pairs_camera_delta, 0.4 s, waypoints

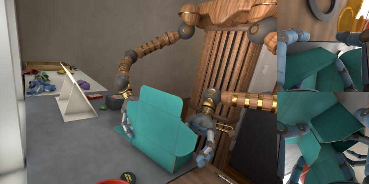R 24 189 791, 41 87 -29, 55 -48 -68, 93, tips 0 -52 179, 96 3 179, 0 60 179, -78 -1 179. L 198 246 608, -47 80 -37, 34 -22 -91, 90, tips 0 53 179, 53 0 179, 0 -57 180, -55 2 179. Base. Camera 1323, 11 -95 -29

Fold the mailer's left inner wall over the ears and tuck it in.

R: position x=-1 y=+1 z=+1 grip=+6 thumb thumb_x=+0 thumb_y=-6 thumb_z=+1 index index_x=-3 index_y=-1 index_z=+0 middle middle_x=+0 middle_y=+0 middle_z=+0 ring ring_x=+4 ring_y=-1 ring_z=+0 | L: position x=+2 y=+2 z=-2 rotation rx=-0.9 ry=+1.0 rz=-0.3 grip=-15 index index_x=+0 index_y=+0 index_z=+0 middle middle_x=+0 middle_y=+8 middle_z=-2 ring ring_x=+3 ring_y=-2 ring_z=-1 | base forward=+0 left=+0 turn_left=+0.0
